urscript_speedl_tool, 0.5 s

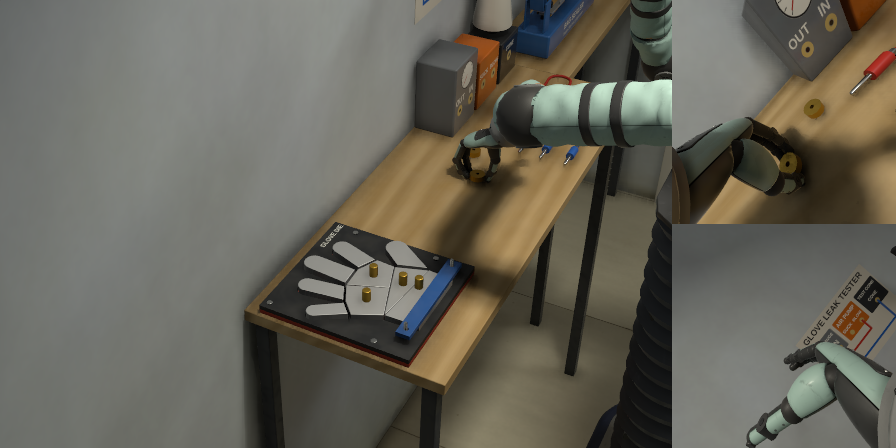R 294 614 1605, -90 -17 -41, -42 5 91, 81, tips 13 -10 103, 18 89 104, 3 89 105. L 240 1083 1579, 0 100 0, 87 0 -49, 24, tips 13 -20 105, 20 -57 105, 5 -57 106. Base. Camera 1096, -1 60 80, 100 2 0

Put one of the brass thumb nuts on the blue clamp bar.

speedl(in_tool([0.000, 0.000, 0.000, 0.00, 0.00, 0.00]), a=5) # right
rq_move(0) # right
set_thumb([0.000, 0.000, 0.000]) # right
set_index([0.000, 0.000, 0.000]) # right
set_middle([0.000, 0.000, 0.000]) # right
speedl(in_tool([0.001, 0.000, -0.025, 0.00, 0.00, 0.00]), a=5) # left
rq_move(235) # left
set_thumb([0.002, -0.027, -0.008]) # left
set_index([-0.001, 0.011, -0.003]) # left
set_middle([0.000, 0.010, -0.004]) # left
set_base([0.000, 0.000, 0.000])
